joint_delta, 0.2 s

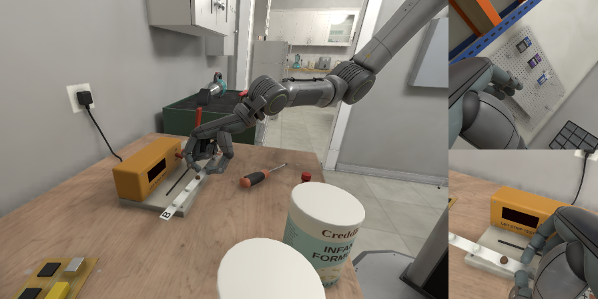R joints 19 22 73 1 -48 62, 745 -457 50, 37 22 -90, 67 -74 10, 4, tips 21 38 129, 22 68 131, 8 54 74, -12 51 67, -26 50 60. L joints -2 14 91 12 24 78, 635 336 257, 79 -59 17, -48 -77 -42, 114, tips 18 13 147, 25 -124 148, 5 -124 149, -15 -125 145, -33 -123 122. Torso joints 917. Camera 943 -74 315, -51 -75 -42, -83 55 3

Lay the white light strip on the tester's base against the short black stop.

R442565536585538457496t501509495i502492495m500499500r500500500l501500500 L500500500501500499500
